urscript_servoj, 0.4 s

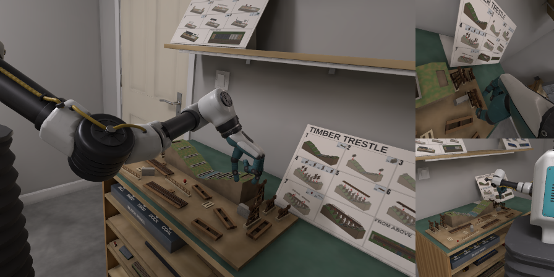R joints 13 56 80 17 -88 66, 382 -682 145, -11 -3 -99, 20 -98 0, 19, tips 15 23 125, 16 70 126, 6 43 75, -10 40 66, -22 38 59. Torso joints 410. Base. Camera -244 -770 462, 90 30 -32, 35 -93 9
servoj([0.2293, 0.9735, 1.3917, 0.3018, -1.5387, 1.1577])
rq_move(204)
set_thumb([0.015, 0.023, 0.125])
set_index([0.016, 0.070, 0.126])
set_middle([0.006, 0.043, 0.075])
set_ring([-0.010, 0.040, 0.066])
set_little([-0.022, 0.038, 0.059])
set_torso([0.410])
set_base([0.000, 0.000, 0.0000])

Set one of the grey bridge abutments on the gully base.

servoj([0.0976, 1.0889, 1.4555, 0.4665, -1.3324, 0.9525])
set_index([0.015, 0.070, 0.126])
set_little([-0.021, 0.038, 0.059])
set_base([0.000, 0.000, -0.0006])
